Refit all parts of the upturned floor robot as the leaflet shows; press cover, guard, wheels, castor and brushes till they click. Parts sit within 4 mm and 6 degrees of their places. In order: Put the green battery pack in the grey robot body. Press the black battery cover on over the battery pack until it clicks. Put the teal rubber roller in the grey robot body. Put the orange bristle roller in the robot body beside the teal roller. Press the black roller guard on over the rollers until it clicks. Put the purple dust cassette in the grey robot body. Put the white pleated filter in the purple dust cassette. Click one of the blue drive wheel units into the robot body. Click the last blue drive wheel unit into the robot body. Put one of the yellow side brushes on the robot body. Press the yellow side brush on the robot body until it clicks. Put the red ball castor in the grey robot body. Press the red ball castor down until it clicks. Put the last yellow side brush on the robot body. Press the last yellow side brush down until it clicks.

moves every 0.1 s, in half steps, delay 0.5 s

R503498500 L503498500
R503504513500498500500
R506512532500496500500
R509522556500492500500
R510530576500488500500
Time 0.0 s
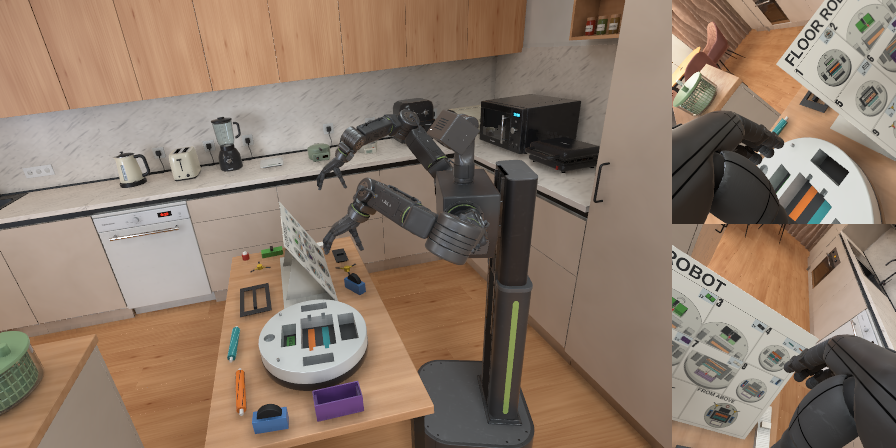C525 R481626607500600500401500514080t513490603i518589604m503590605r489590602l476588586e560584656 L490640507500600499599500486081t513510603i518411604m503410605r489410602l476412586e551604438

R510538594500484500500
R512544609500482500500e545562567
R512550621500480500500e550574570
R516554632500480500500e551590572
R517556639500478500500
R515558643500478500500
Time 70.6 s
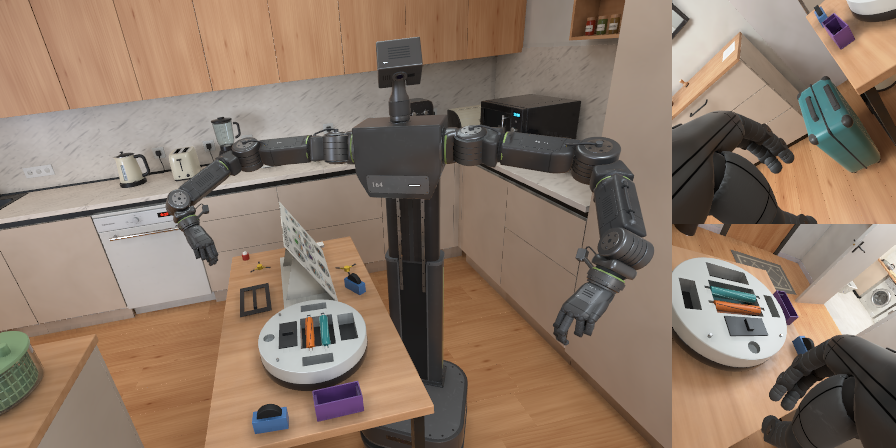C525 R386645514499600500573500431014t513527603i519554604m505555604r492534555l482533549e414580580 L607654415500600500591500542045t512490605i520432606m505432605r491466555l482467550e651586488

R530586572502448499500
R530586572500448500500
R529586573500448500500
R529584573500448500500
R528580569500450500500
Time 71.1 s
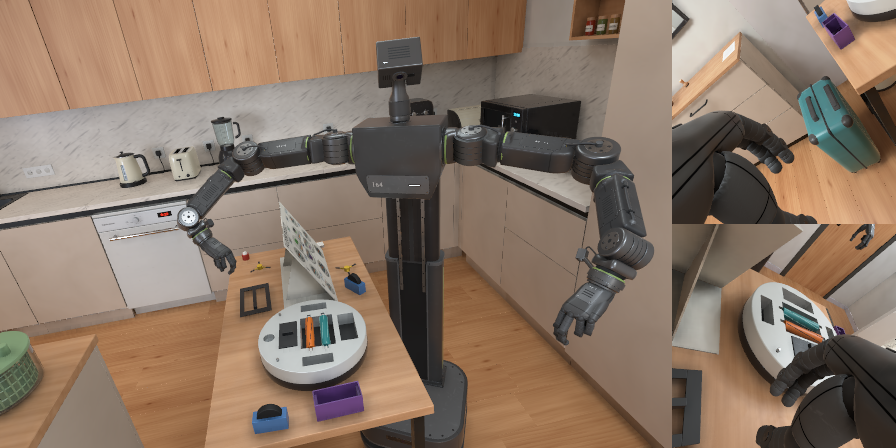C525 R391662527500600500592500460024t513521605i520558605m505558605r492534556l482533550e414583580 L607654415500600500591500542045t512490605i520432606m505432605r491466555l482467550e651586488

R526574564500454500500
R523566557500458500500
R521560548500464500500
R516556537500472500500
R512550526500480500500
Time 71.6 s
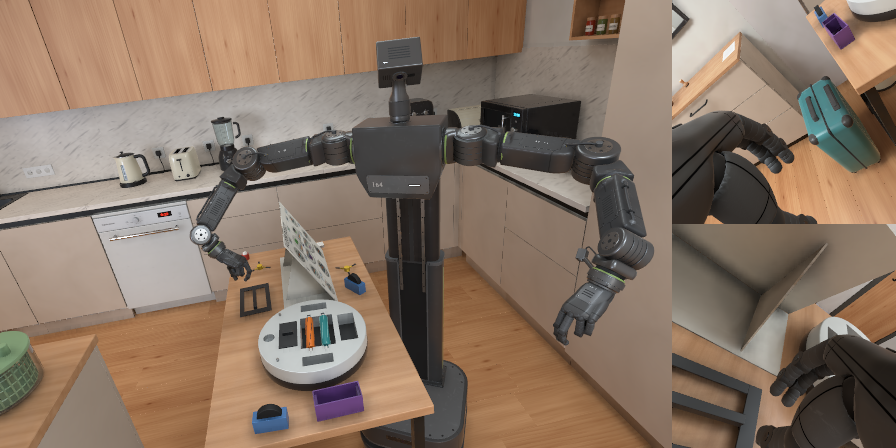C525 R397680542500600500600500497024t513521605i520558605m505558605r492534556l482533550e414588577 L607654415500600500591500541045t512490605i520432606m505432605r491466555l482467550e651586488

R506536516
hold
hold
hold
hold
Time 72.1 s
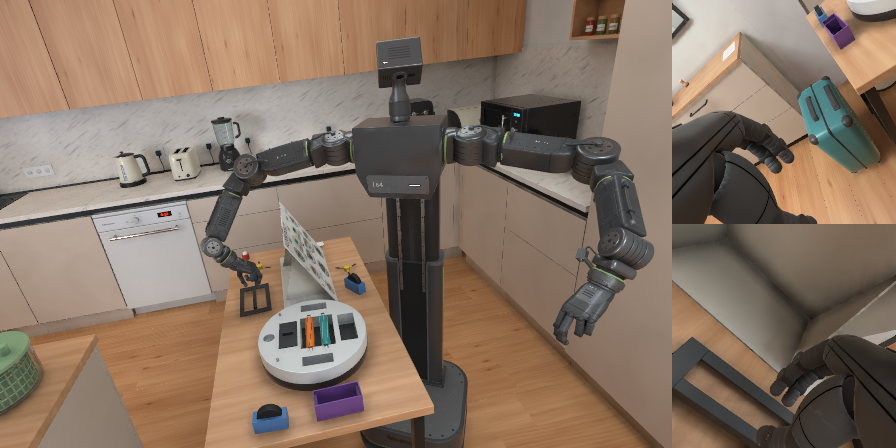C525 R400691550500600500598500519024t513521605i520558605m505558605r492534556l482533550e415592575 L607654415500600500591500542045t512490605i520432606m505432605r491466555l482467550e651586488

R501498502
hold
R501502502
R501518502501498502500e505518493
R498534501e508534485
R498544501e511544482
R498546501t500505500i500497500m500497500e512544477
R501540502t500506500i500495500m500495500
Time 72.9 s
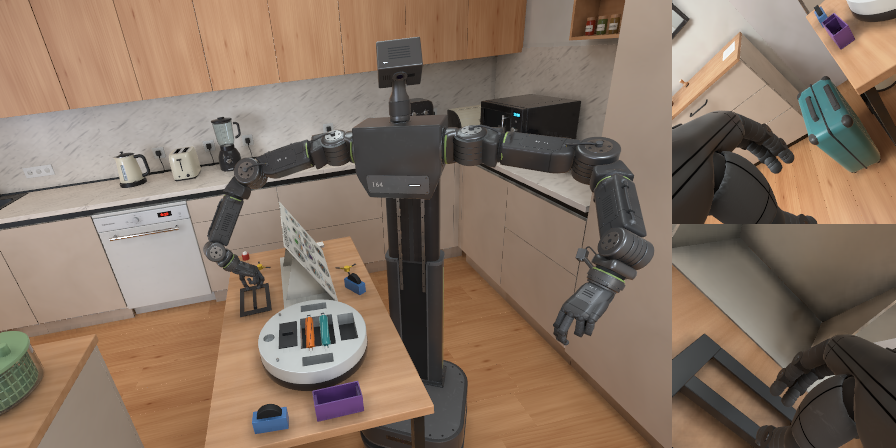C525 R401694551500600500597500522024t513521605i520558605m505558605r492534556l482533550e415595573 L607654415500600500591500542045t512490605i520432606m505432605r491466555l482467550e651586488

R501534502t500506500i500495500m500495500
Rt500505500i500495500m500495500
R501512502t500505500i500495500m500495500
Rt500499500i500495500m500495500
Ri500495500m500499500
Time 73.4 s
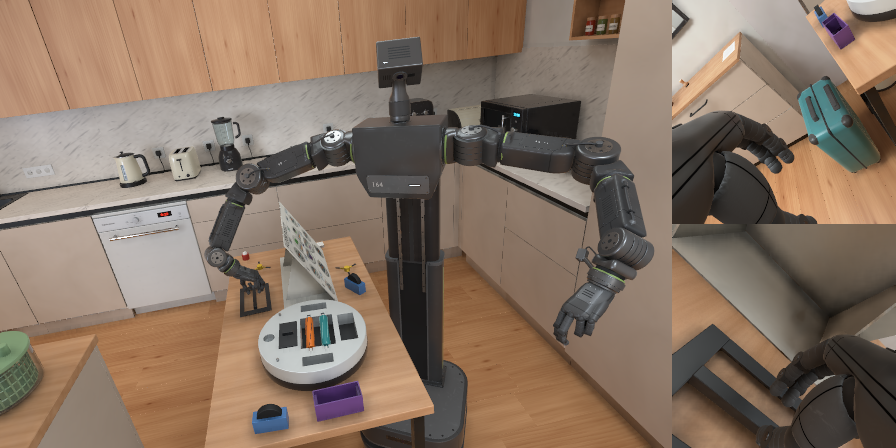C525 R400700551500600501597500523023t513522605i520558605m505557605r492534556l482533550e416600571 L607654415500600500591500542045t512490605i520432606m505432605r491466555l482467550e651586488

Rt500506498i499499499m500499499
Rt501513497i499499499m500497498r500500498l500500498
Rt501516495i499497498m499495497
Rt501513496i499495498r500500497
R501494502i499494498m499494497l501500498
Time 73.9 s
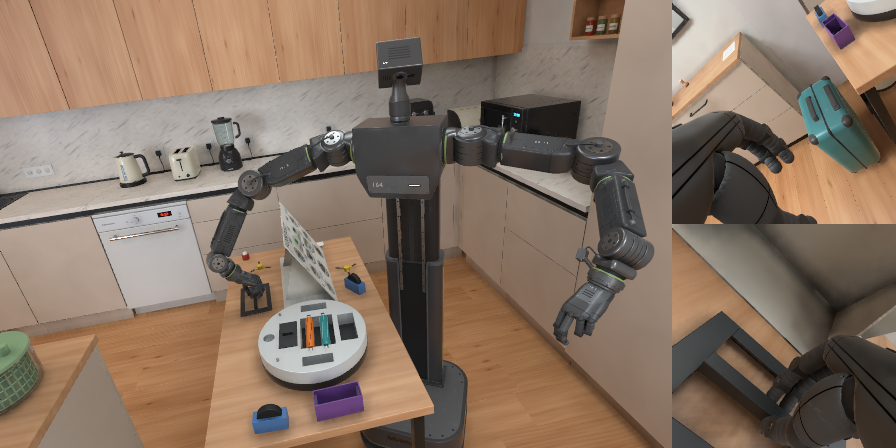C525 R401704551500600501597500523010t513528605i520550606m505550606r492534556l482533550e417604568 L607654415500600500591500541045t512490605i520432606m505432605r491466555l482467550e651586488

R503478495t501511496r500500498
R508456485r500500498l500500498
R517438467500502500500
R525426449m500494498r500500498l500500498
R536420429500504500500
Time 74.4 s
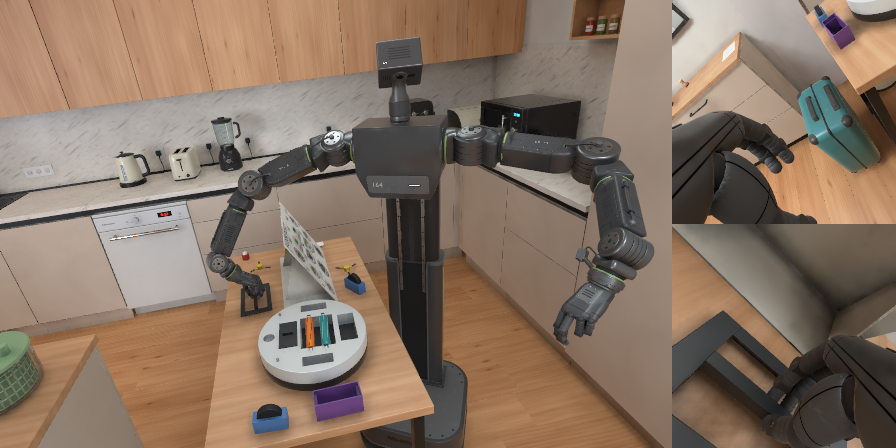C525 R401705551500600501597500523007t513530604i520550605m505550605r492534553l482533548e417604568 L607654415500600500591500541045t512490605i520432606m505432605r491466555l482467550e651586488

R547418414r500500498l500501498
R558418399499504498500
R569422393499504498500e495466485
R583434388500504500500r500501499l500501499
R595446389500504500500
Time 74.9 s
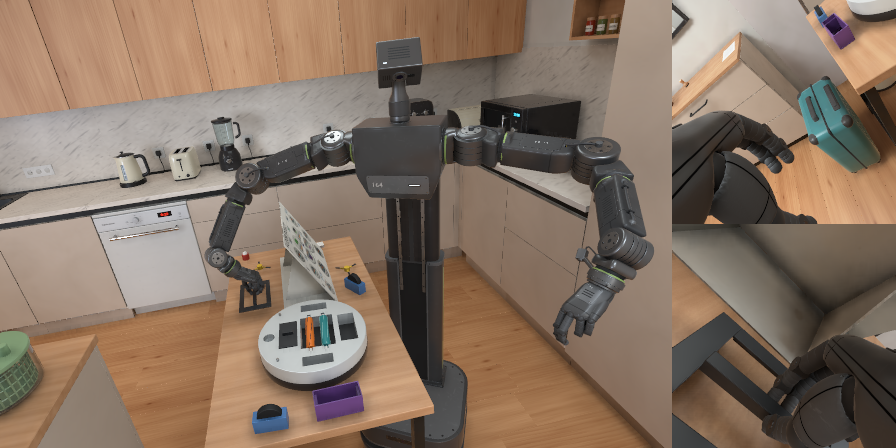C525 R402697547499600501597500523007t513530604i520550605m505550605r492534551l482533546e416598572 L607654415500600500591500542045t512490605i520432606m505432605r491466555l482467550e651586488

R606464390500504500500
R613478395500504500500
R618488395500504500500r500501499e508508427
R621494398499506498500e512510416
R622498397499506498500e518514408
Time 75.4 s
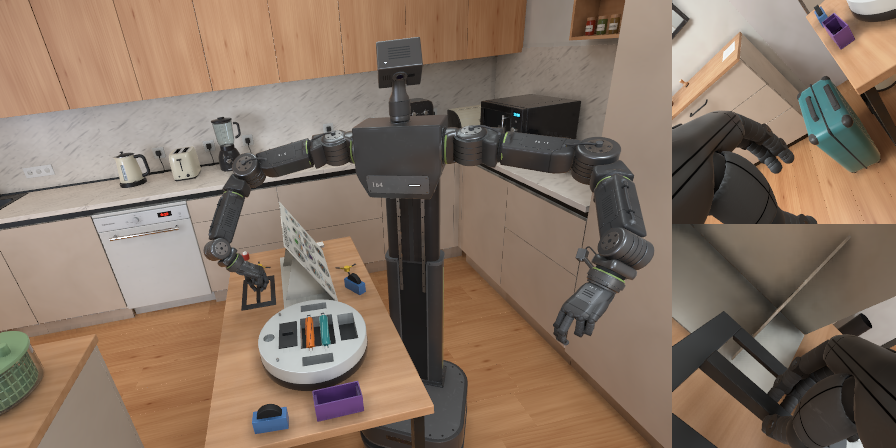C525 R413682528499600501598501520007t513530604i520550605m505550605r492534549l482534544e414591571 L607654415500600500591500542045t512490605i520432606m505432605r491466555l482467550e651586488

R621502398499508498500e522512407
R615504401
R607508407499508498500
R595512418
R582520429499506498500
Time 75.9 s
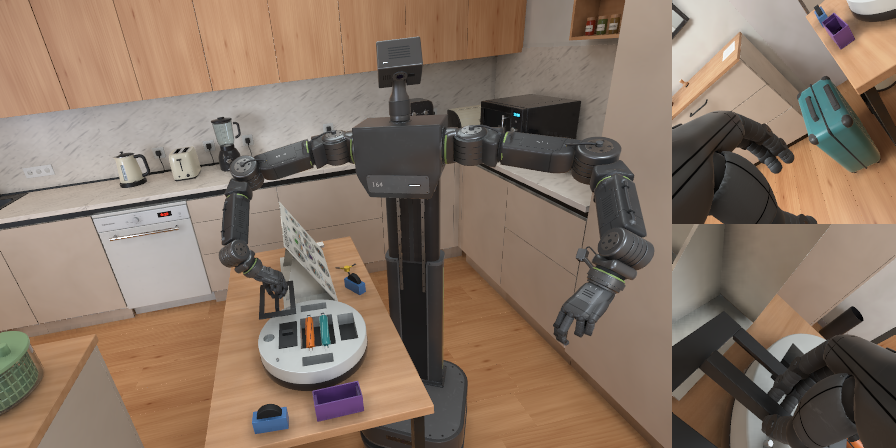C525 R436678506499600501598501517007t513530604i520550605m505550605r492535547l482535543e416592556 L607654415500600500591500542045t512490605i520432606m505432605r491466555l482467550e651586488

R564528445
R545532461498504501500
R527526479
hold
R504506499
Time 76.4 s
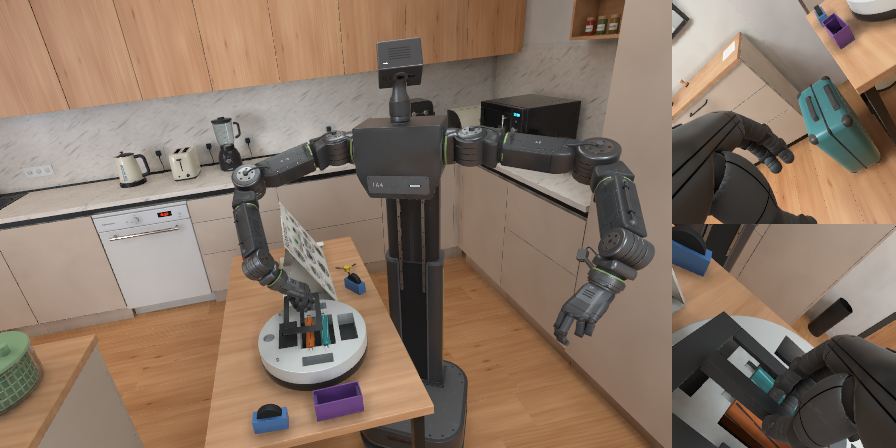C525 R457679487499600502599501513007t513530604i520550605m505550605r492535547l482535543e421596540 L607654414500600500591500541045t512490605i520432606m505432605r491466555l482467550e651586489

hold
R500500503499500498500
hold
hold
hold
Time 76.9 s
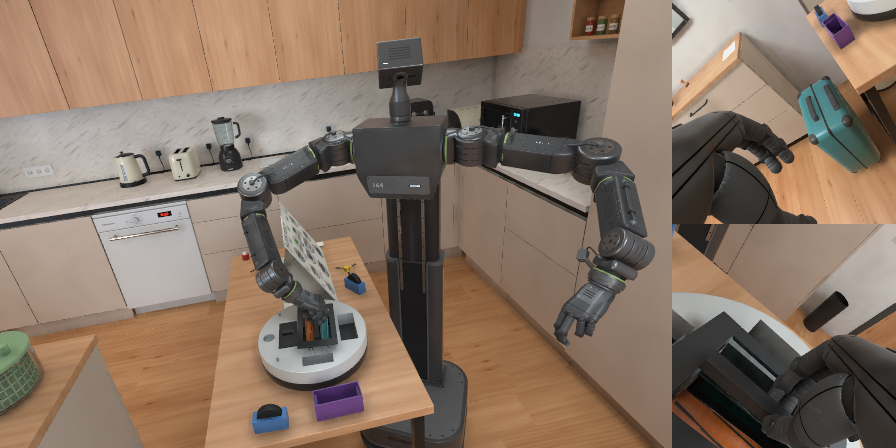C525 R464684481499600501599501511007t513530604i520550605m505550605r492535547l482535543e425599534 L607655414500600500591500541045t512490605i520432606m505432605r491466555l482467550e651586489

hold
hold
R497500503e503494495
R495500504
hold
Rt500511497m500493497r499501500
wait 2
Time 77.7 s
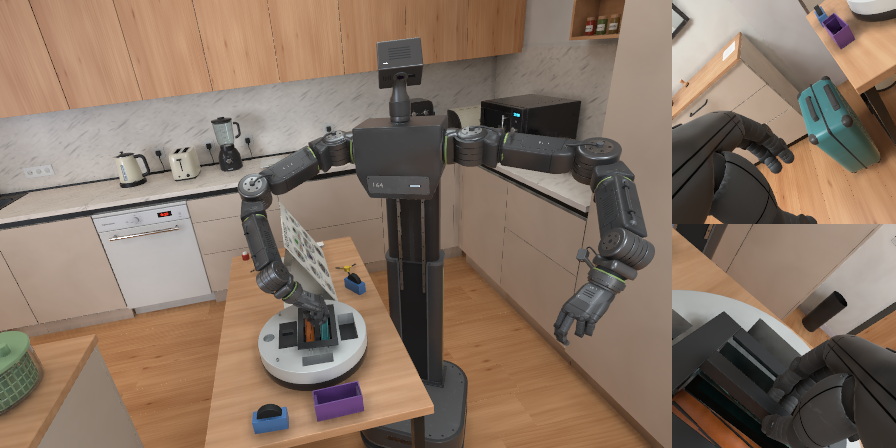C525 R464685481499600501599501511007t513530604i520550605m505550605r492535547l482535543e425599534 L607654414500600500591500541045t512490605i520432606m505432605r491466555l482467550e651586489

hold
R500504503
R500508503
R500512503
R500512503
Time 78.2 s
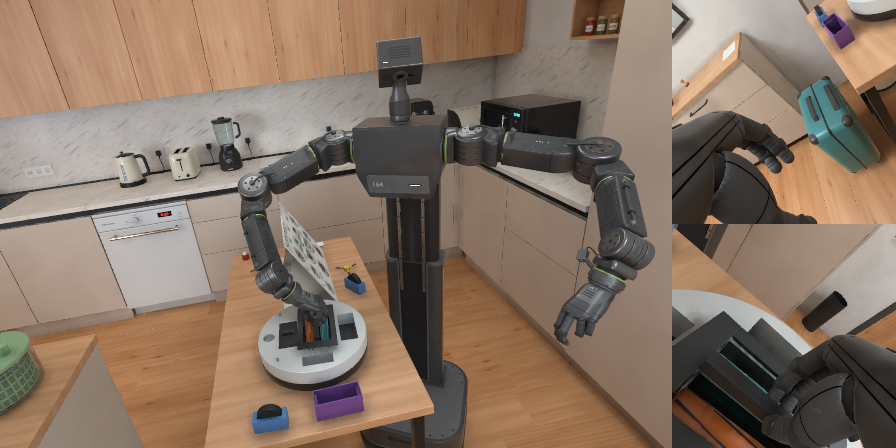C525 R464685481499600501599501511007t512529605i520550605m505550605r491536547l482535543e425599534 L607654414500600500591500542045t512490605i520432606m505432605r491466555l482467550e651585489

R500510503
R500510503
R500510503
R500508503
hold
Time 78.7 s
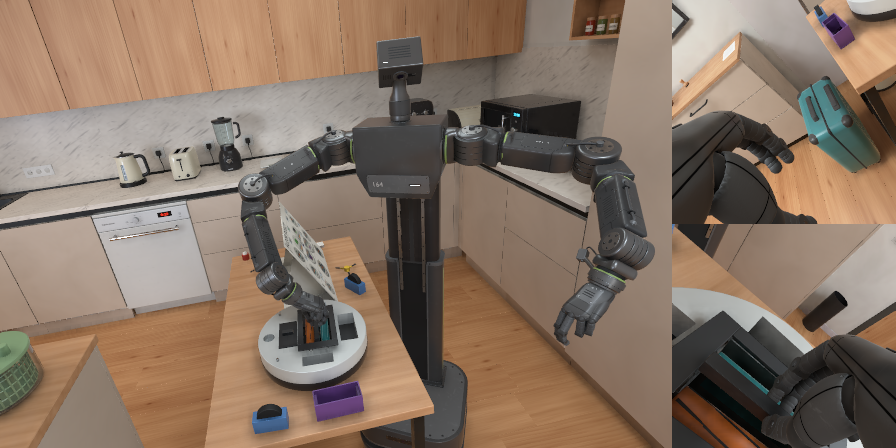C525 R464686481499600501599501511007t512529605i520550605m505550605r491536547l482535543e426599533 L607654414500600500591500542045t512490605i520432606m505432605r491466555l482467550e651585489

hold
hold
hold
R500506503t502520492i499491497m499490495
R498512501t504529485i498486494m499486492
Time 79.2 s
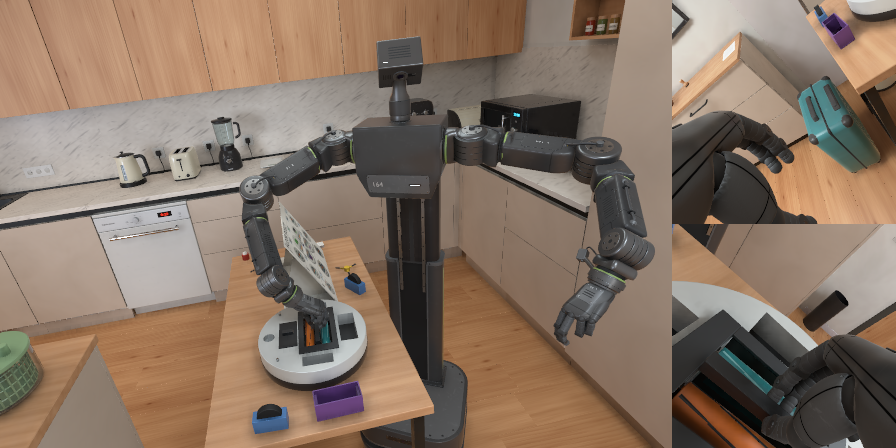C525 R464688481499600501599501511007t512529605i520550605m505549605r491536547l482535543e426601533 L607654414500600500591500542045t512490605i520432606m505432605r491466555l482467550e651585489

R500516503t504530484m499485492
R498520504t504530484i497485494
R498522504500498500500m501485492
R498524501i497486494
R497526500t505531484m504487494
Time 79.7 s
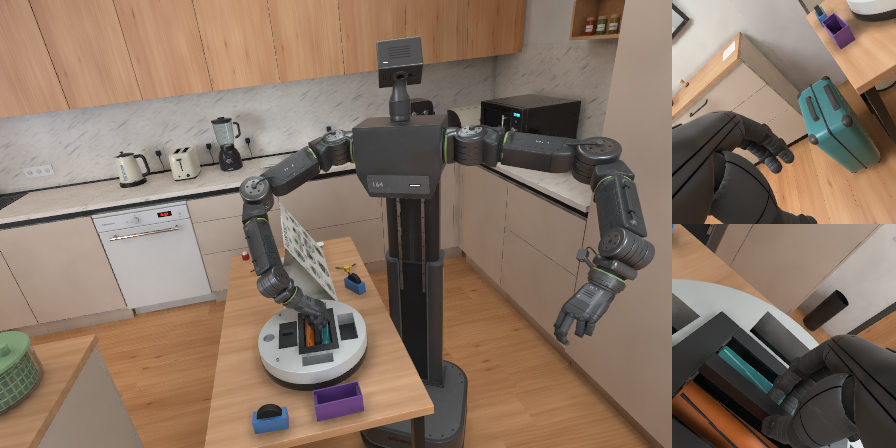C525 R464689481499600501599501511007t512530605i520549605m505549605r491536547l482535543e427601533 L607654415500600500591500542045t512490605i520432606m505432605r491466555l482467550e651585489

R496528501
hold
hold
hold
R498514507
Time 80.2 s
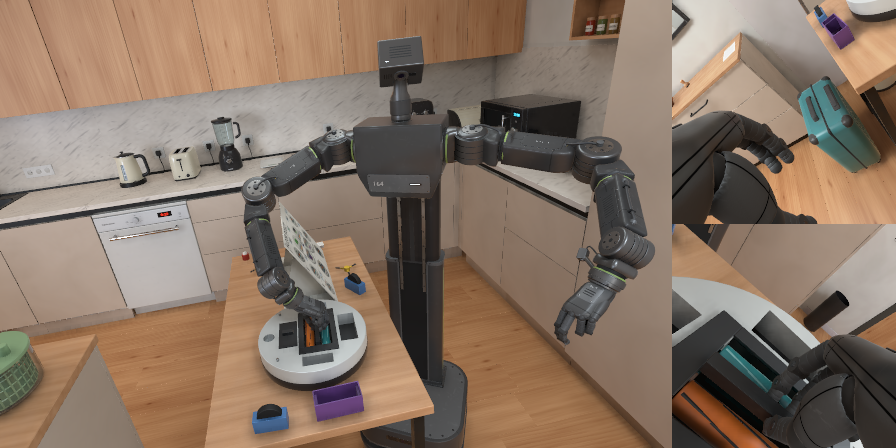C525 R464689481499600500599501512005t511529604i521547604m500547603r491536547l482535543e427602533 L608654415500600500591500542045t512490605i520432606m505432605r491466555l482467550e651585488

R498502507
R498496507
R498494507
R498494507
hold
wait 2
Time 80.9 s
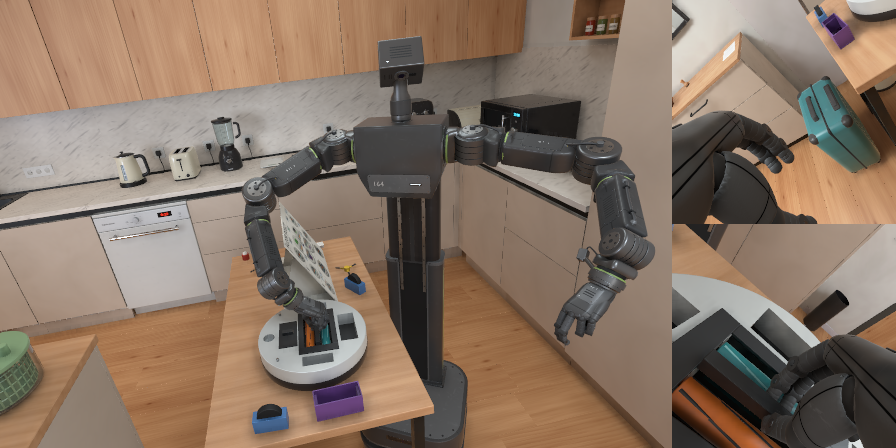C525 R464689480499600500599501512006t514530604i522548604m507548604r491536547l482535543e427603532 L608655415500600500591500542045t512490605i520432606m505432605r491466555l482467550e651586488

Rt501517494i497493498m498493497
Rt501500500i500499500m500499500
Rt500499500i500501500m500501500
Rt500499499i501501499m501501499
Rt500499499i500502499m501502499
Rt500498500i500503500m500503500
Rt500497500i500503500m500503500
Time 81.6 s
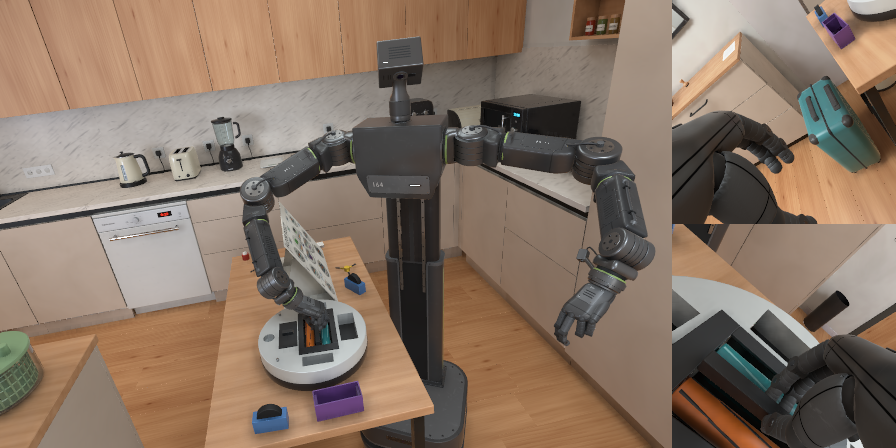C525 R464689481499600501599501512008t513529604i522549605m506549605r491536547l482535543e427602533 L607654414500600500591500541045t512490605i520432606m505432605r491466555l482467550e651585489

Rr500500501l500500501
R500488500t500494500i499506500m499506500r500499504l500500503
R500470500t500489500i499511500m499511500r500499503l500499503e495482497
R502456490500504500500t500485501i499515501m499515501r500499505l501497503e493472495
R506454479500512500500t500483500i499517500m499517500l501498503
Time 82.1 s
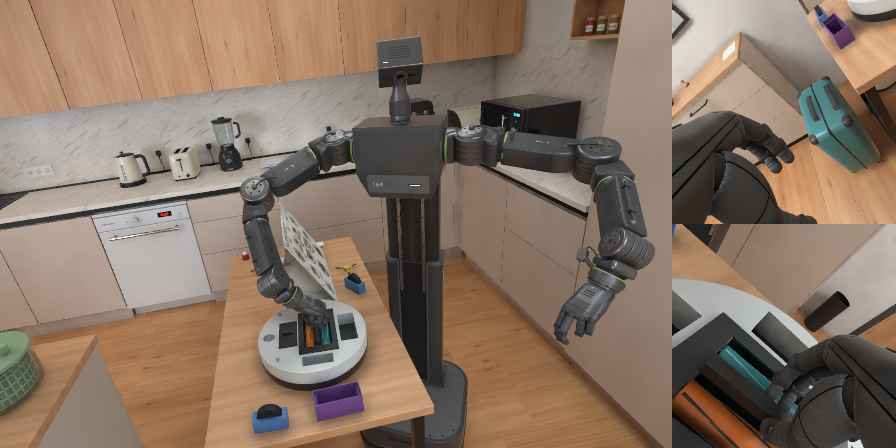C525 R464689481499600501599501512014t513526604i522553605m507553605r491536547l482535543e427602533 L607654415500600500591500541045t512490605i520432606m505432605r491466555l482467550e651585489

R510464465500520500500i499512500r500499504
R512478455500530500500i499507500
R514488446499538498500l500500501
R516494442499546498500m500501500l500500501
R516496439499550498500
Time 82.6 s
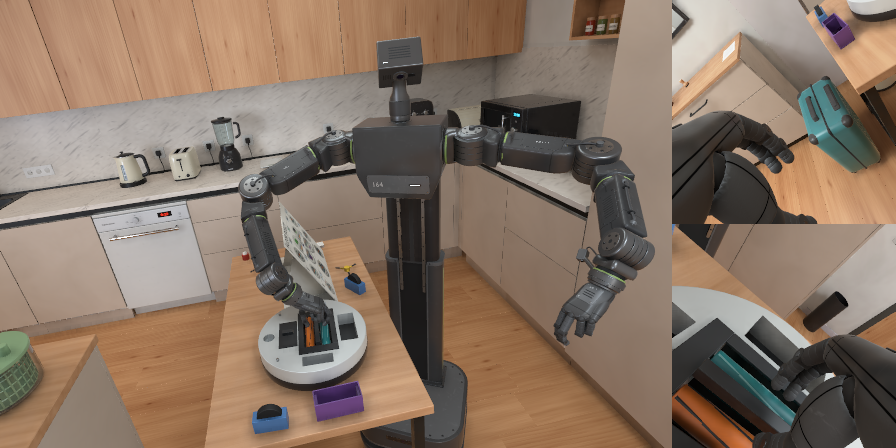C525 R464685480499600501599501511041t513512605i521566605m506566605r491535552l482533547e426600533 L607654415500600500591500541045t512490605i520432606m505432605r491466555l482467550e651586489

R517498437499552498500
R517498437498552501500e518496472
R517498437498552501500e519492470
R517496437498552501500e521488466
R516496436497552500500e522490465
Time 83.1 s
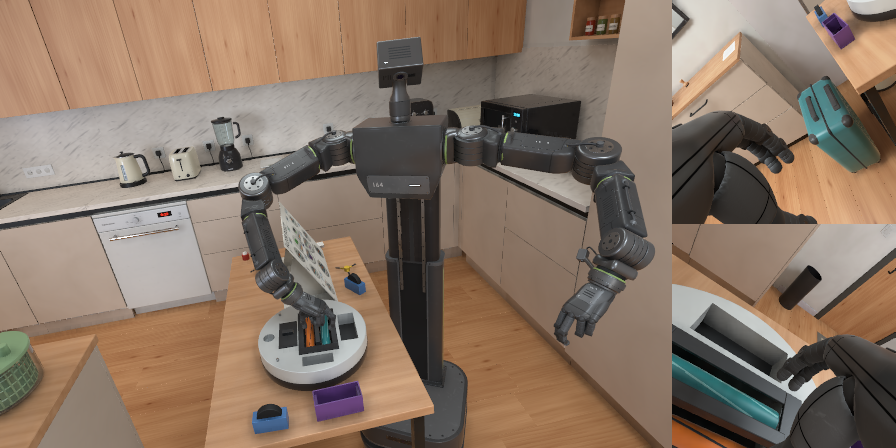C525 R466681471500600501599501489060t513503604i520576605m505576605r491534555l482533549e427598531 L607654414500600500591500542045t512490605i520432606m505432605r491466555l482467550e651586489

R516496436497552500500
R516498436497552500500
R516498436497552500500
R519498436500552500500
R517498437500552500500
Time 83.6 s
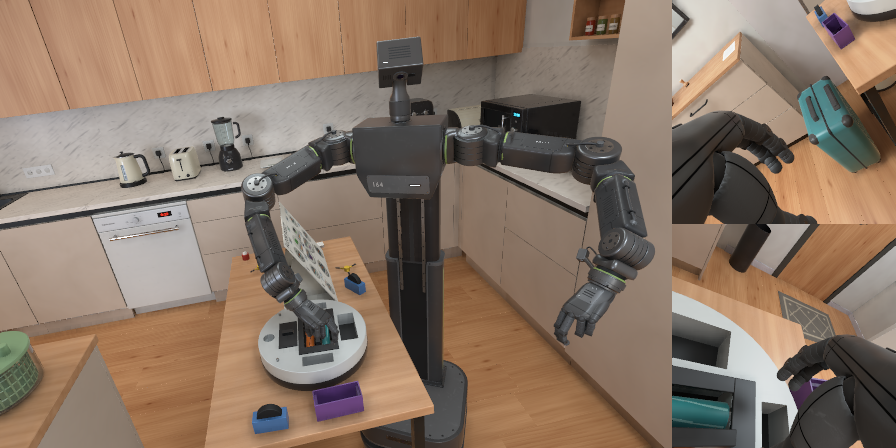C525 R470681458499600501590501457060t513503604i520576605m505576605r491534555l482533549e430597526 L607654414500600500591500542045t512490605i520432606m505432605r491466555l482467550e651585489

R519496436498552501500
R516496436498552501500
R517496437497552500500
R514498440497550500500
R514502443497548500500e588474443
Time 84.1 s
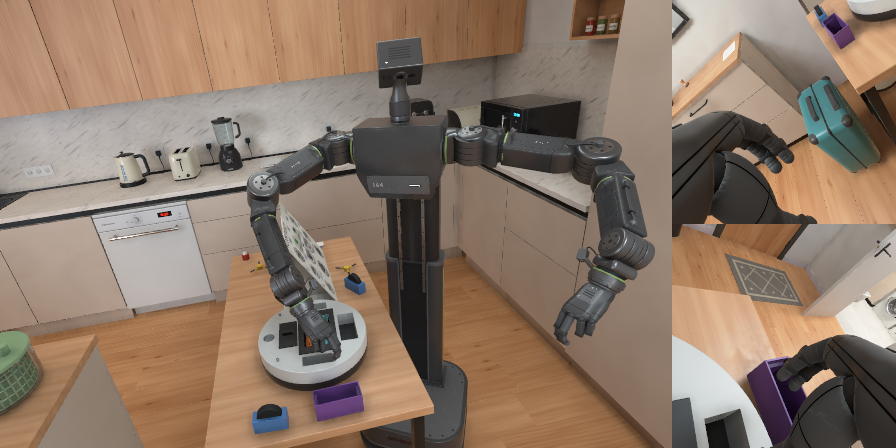C525 R473681445500600501570501429060t513503604i520576605m505576605r491534555l482533549e435594519 L607654414500600500591500542045t512490605i520432606m505432605r491466555l482467550e651586489

R512508450498542501500e580492455
R510516460498538501500e563512469
R508524472498532501500e542532482
R506532482498526501500e527542495
R502530490497518500500
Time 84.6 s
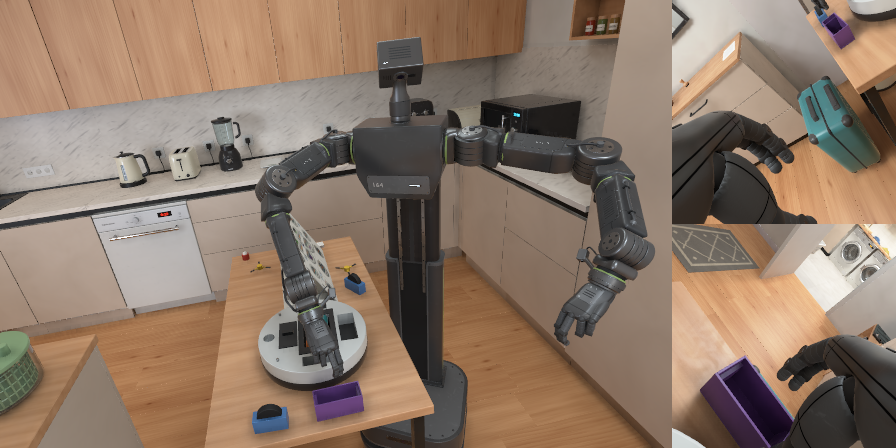C525 R476681433500600501542501409060t513503604i520576605m505576605r491534555l482533549e447587507 L608655414500600500591500542045t512490605i520432606m505432605r491466555l482467550e651586489

hold
hold
hold
R500500506500502500500
hold
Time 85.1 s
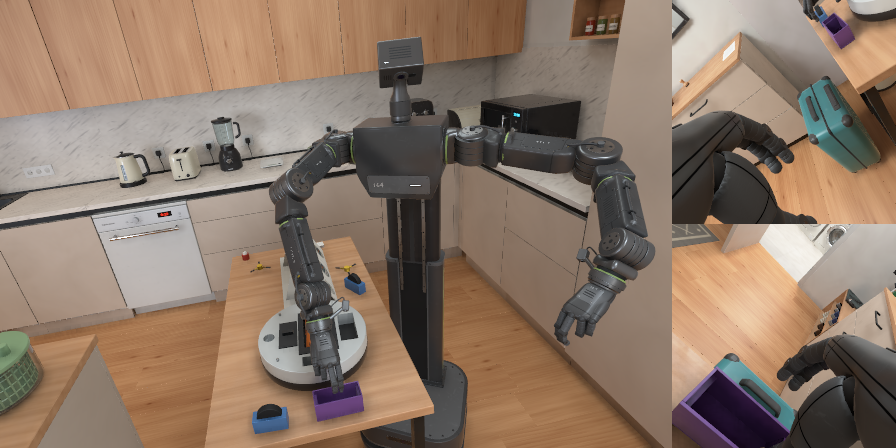C525 R478685426500600501522501402060t513503604i520576605m505576605r491534555l482533549e458588501 L608654414500600500591500542045t512490605i520432606m505432605r491466555l482467550e651586489

hold
hold
hold
R501514507e501520504
R502530506e502542509
R501542507e500558516
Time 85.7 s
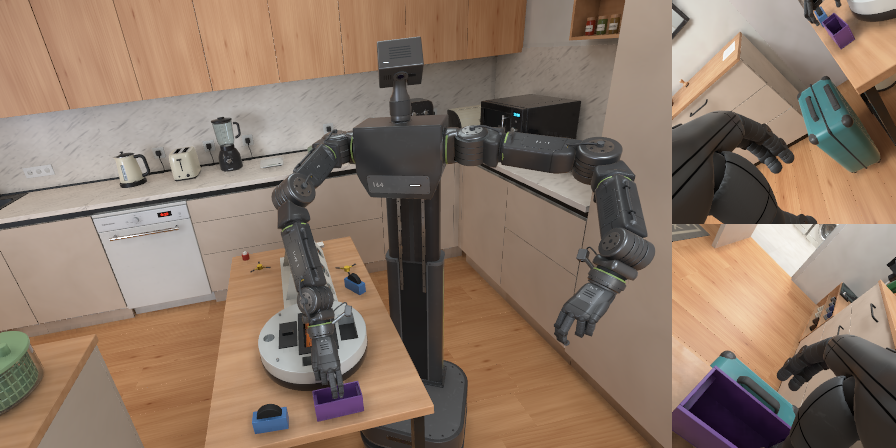C525 R478687425500600500518500402060t513503604i520576605m505576605r491534555l482533549e459592501 L608655414500600500591500542045t512490605i520432606m505432605r491466555l482467550e651585489

R500544506t500505501i500498500m500497501e503564516
R500540506t500507501i500496500m500495501e506558516
R500534506i500496500m500495500
R500522506i500496500m500495500
Rt499502500i500495500m500495500
Ri500495500m500495500
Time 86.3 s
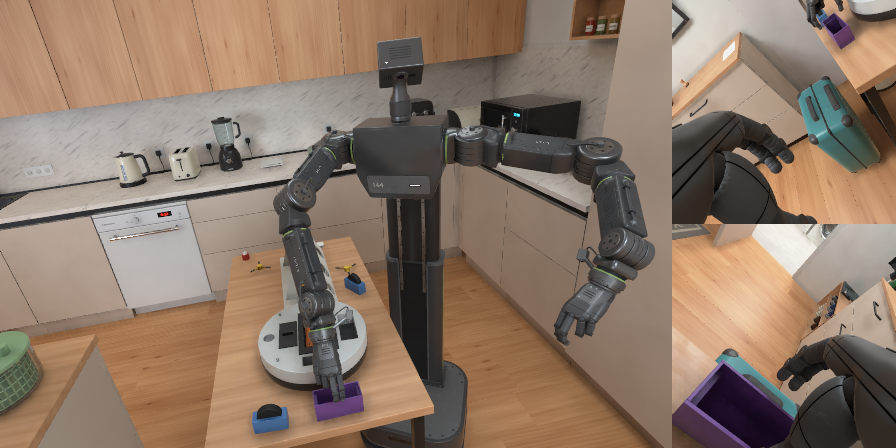C525 R479692425500600500518500402059t513504604i520576605m505575605r491534555l482533549e459599502 L608654414500600500591500541045t512490605i520432606m505432605r491466555l482467550e651586489

Rt500502500i500495500m500499500
Rt500498500i500495500
R500498506t500500499i500499500m500498500
Rt500506499i499498500m500496499r500500499
Rt501512499i499497500m500494499r500500497l501501498
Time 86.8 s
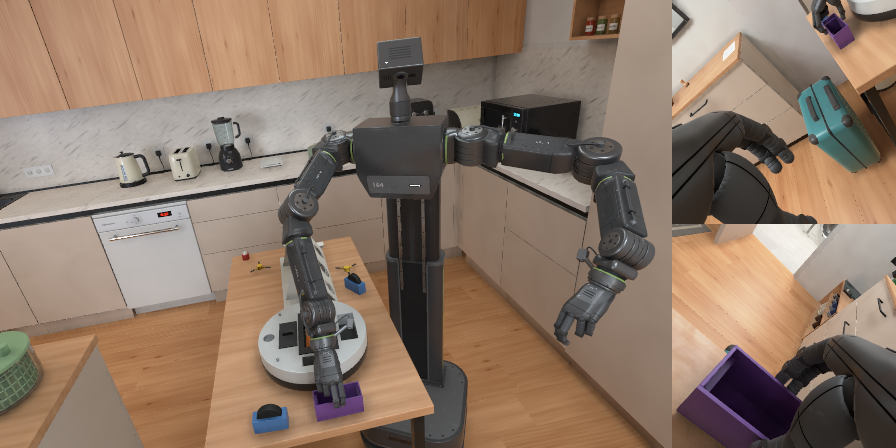C525 R478697425500600500518500402046t513510605i520569605m505569606r491534555l482533549e460605504 L608654414500600500591500542045t512490605i520432606m505432605r491466555l482467550e651586489

R500494506t501516498i499494499m500493498
R500476506500498500500t502526495i499488498m500488497e486488502
R500456506500496500500t502531492i499484497m499484495r500500498l500500498e471476506
R500440506500486500500t502531492r500500498e459470511
R499436508500476500500t503533490i499482496m499481494r500500498l500500498e455476515
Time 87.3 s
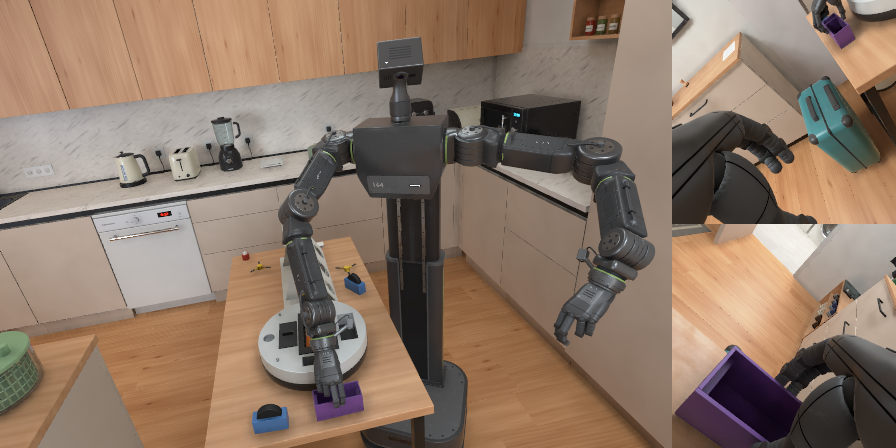C525 R478697425500600500518500402045t512509604i520567606m505567605r491534555l482533549e460605504 L607655414500600500591500541045t512490605i520432606m505432605r491466555l482467550e651586489

R502430514500466500500r500500498l500501498e447478524
R504424520499458498500r500501498e444480527
R506420532499452498500e438478535
R507422544499448498500m500482495r500501498l500501498e436478539
R508430559499446498500t502532491i498483497m500483495e437482541
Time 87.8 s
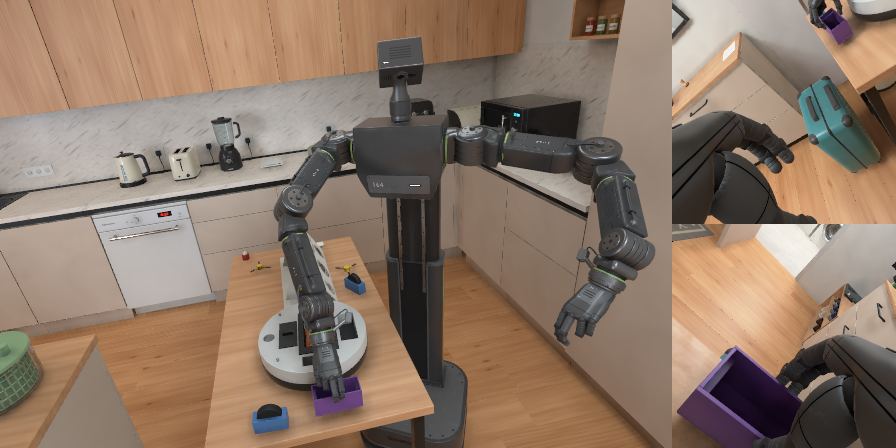C525 R478692425500600500521501402042t513511604i520566605m505566605r491534551l482533546e457602504 L608655414500600500591500542045t512490605i520432606m505432605r491466555l482467550e651585489

R509442572500446500500
R510456582502444499500t502530492i498485497m499484495r500501499
R511470589502444499500t502528493m499485496
R512484593502444499500t502527494i499486497
R513496595502444499500
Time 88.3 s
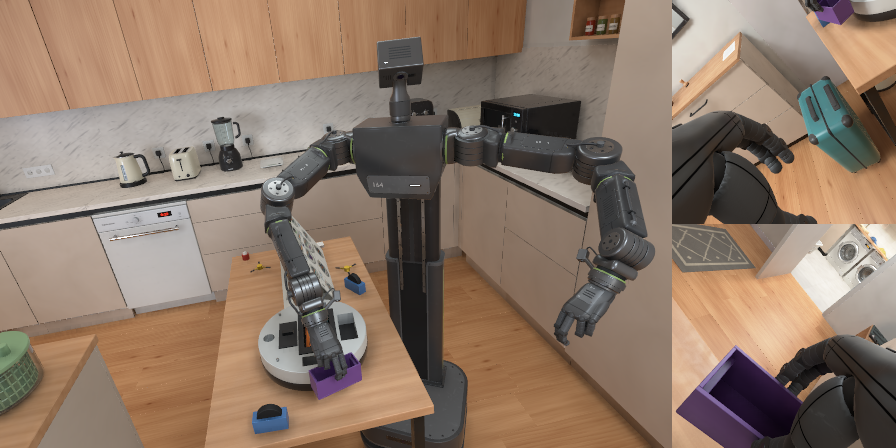C525 R479677431499600500551500414042t513511604i520566605m506566605r492535548l481535543e444596511 L607655414500600500591500541045t512490605i520432606m505432605r491466555l482467550e651586489

R513502595502446499500
R513506595502446499500e473512539
R513508595502446499500
R511508596502444499500t502530493
R511508596502444499500
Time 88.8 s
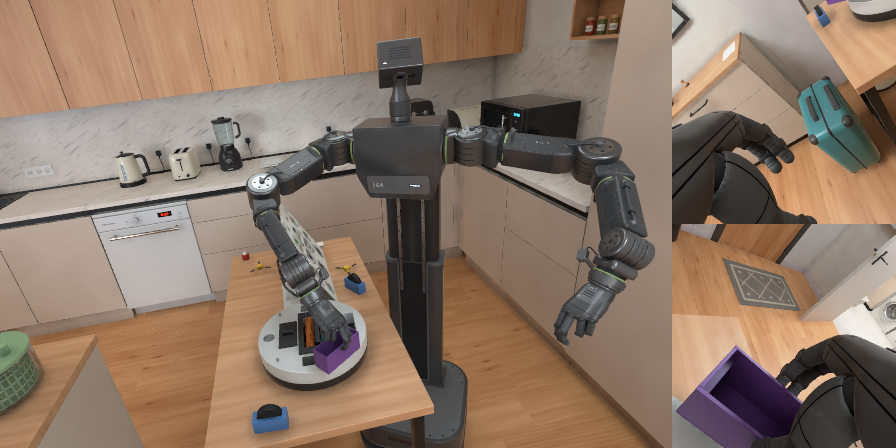C525 R481671445499600500576500435042t513511604i520566605m505566605r492536547l481535543e435595519 L607654414500600500591500541045t512490605i520432606m505432605r491466555l482467550e651586489

R513508595502446499500t502531492i499485497m500485495
R512508590501448502500
R511508586501452502500e489502518
R509508577501456502500e492500512
R508510567503462500500e495502510
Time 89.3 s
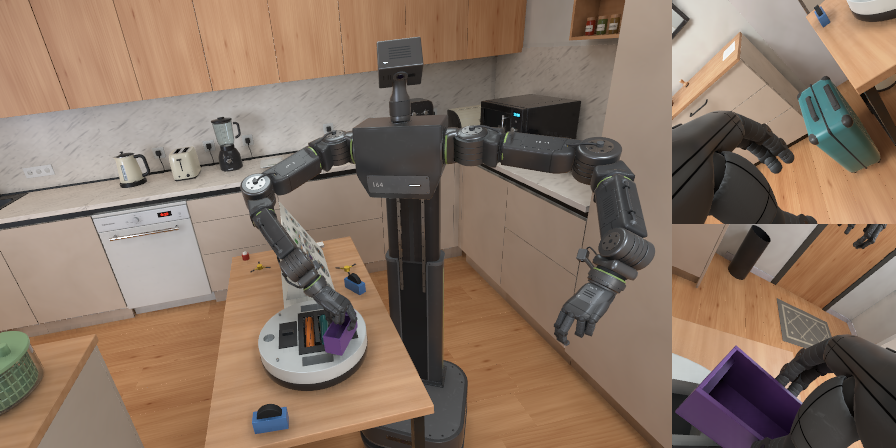C525 R484672463500600500595500469042t513510604i520565605m505565605r492536547l481535543e429598528 L608655414500600500591500542045t512490605i520432606m505432605r491466555l482467550e651586489

R507516554502470499500e498508507
R504524541502478499500
R502522527502486499500
hold
hold
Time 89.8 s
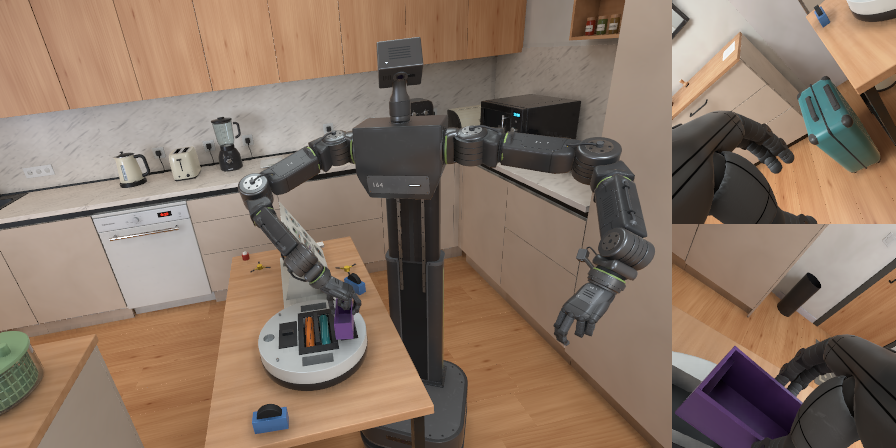C525 R486674477499600499600501497042t512510604i520565605m506565605r492536547l481535543e426599532 L607655415500600500591500541045t512490605i520432606m505432605r491466555l482467550e651586489

hold
hold
hold
R498504501498500501500t502530493i498486498m499485496
R498510501
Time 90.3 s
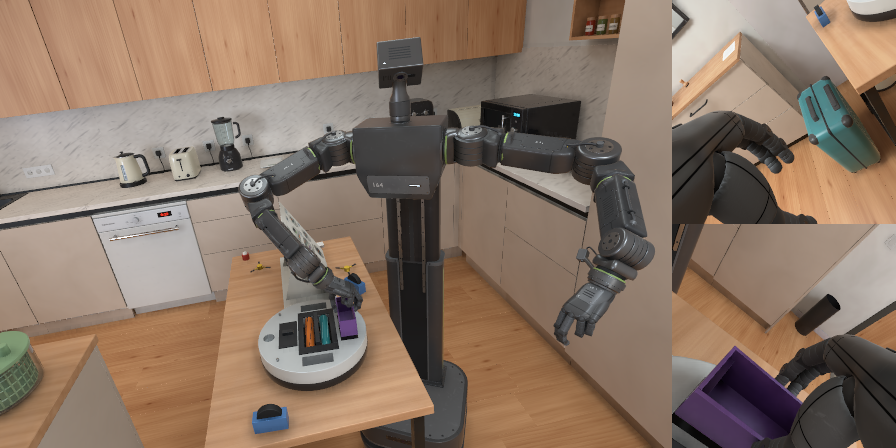C525 R487677483500600500600500509042t512510604i520565605m506565605r492536547l481535543e426600533 L607654414500600500591500541045t512490605i520432606m505432605r491466555l482467550e651586489

R498514501
R500514503
R500512503498502501500
R498512501t502529493i499486497
R498512501
R498512501
R498510504
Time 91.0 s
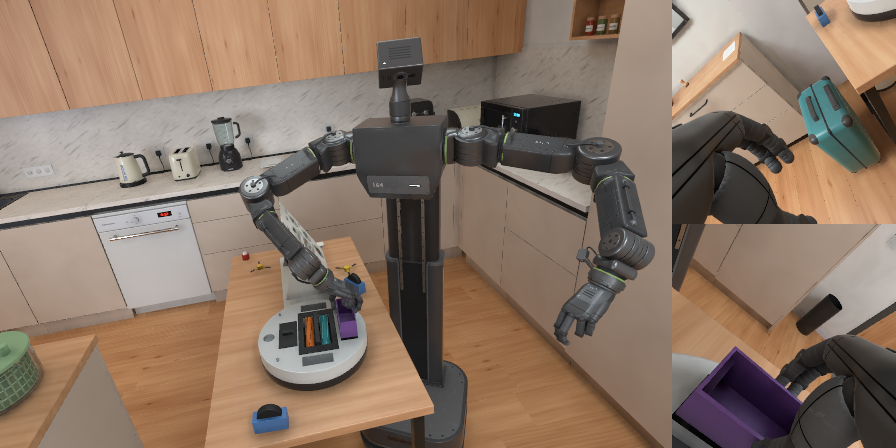C525 R487679483499600500600501510042t512511604i520565606m505565605r492536547l481535543e427601533 L607654414500600500591500542045t512490605i520432606m505432605r491466555l482467550e651586489

R498508504
R498506507
hold
hold
hold
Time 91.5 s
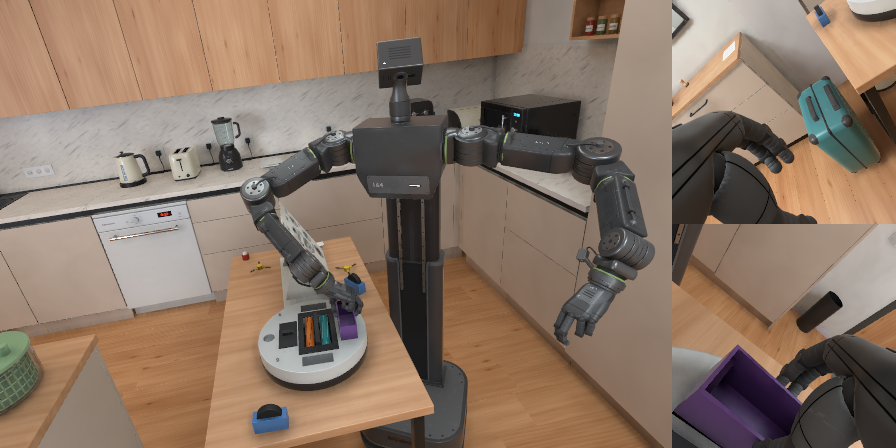C525 R487681483499600500600501509042t512511604i520565605m505565605r492536547l481535543e427602532 L608654414500600500591500542045t512490605i520432606m505432605r491466555l482467550e651586489

R498486507
R498472507t505529493
R498468507
R498474504
R500478503
hold
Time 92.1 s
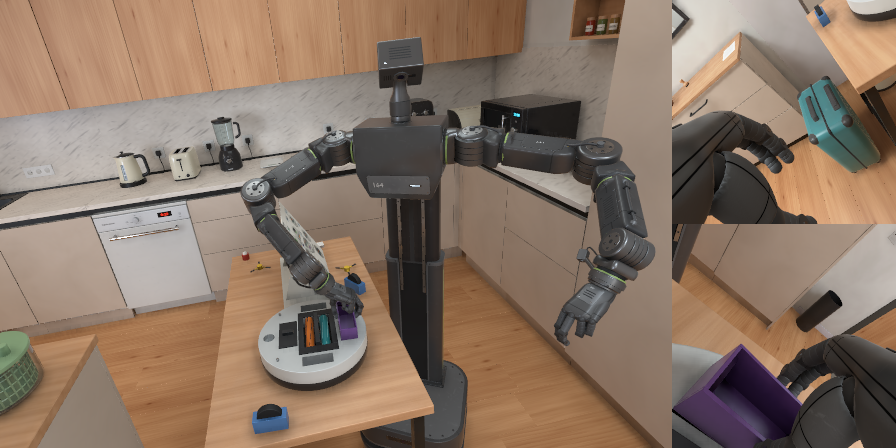C525 R487682483499600500600501508042t511511604i519565605m505566606r492536547l481535543e427603532 L608655414500600500591500542045t512490605i520432606m505432605r491466555l482467550e651586489

hold
hold
R498498501t501529493
hold
R500498503500498500500
